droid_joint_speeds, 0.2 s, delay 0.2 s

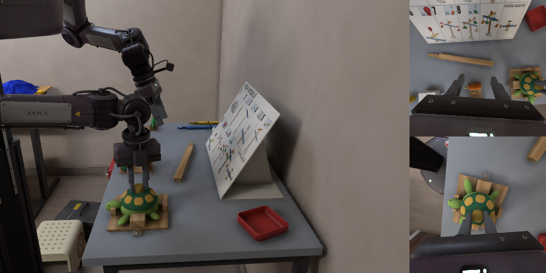R joints 2 -2 -44 84 8 -87 85, 360 40 83, 0 0 -100, 75 66 -1, 25. L joints -39 37 8 132 -48 -62 -94, 317 287 189, 35 9 -93, 24 -97 0, 61. Torso joints 910. Base. Camera 737 -636 524, -26 89 -36, 96 29 3

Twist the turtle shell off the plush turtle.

[0.04, 0.03, 0.13, -0.01, -0.91, 0.01, -1.19, 1.00, 0.00, 0.00, 0.00, 0.00, 0.00, 0.00, 0.00, 0.45, 0.000, 0.000, 0.000, 0.00]
